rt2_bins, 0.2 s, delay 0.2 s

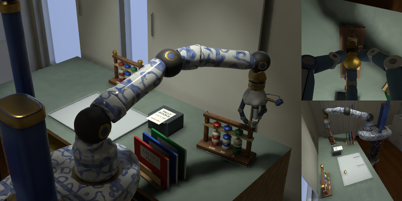R 645 -207 183, 0 1 -100, -94 33 0, 22, tips 0 -18 145, 17 10 146, -17 10 146. Base. Camera -580 -876 1029, 62 61 -49, 70 -72 -1

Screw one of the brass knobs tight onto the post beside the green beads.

0 128 128 128 127 127 170 217 128 120 131 140 134 134 116 135 135 128 128 128
